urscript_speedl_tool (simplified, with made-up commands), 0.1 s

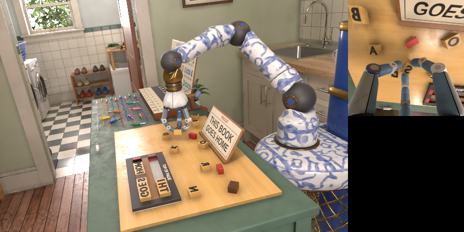R -28 413 984, 0 100 5, -22 5 -98, 27, tips 0 -18 144, 21 9 146, -21 10 146. Base. Camera 480, -4 35 94, 99 11 0

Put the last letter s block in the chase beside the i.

speedl(in_tool([-0.016, 0.275, -0.056, -0.05, -0.13, -0.39]), a=5)
rq_move(234)
set_thumb([0.000, 0.000, 0.000])
set_index([0.000, 0.000, 0.000])
set_middle([0.000, 0.000, 0.000])
set_base([0.000, 0.000, 0.00])
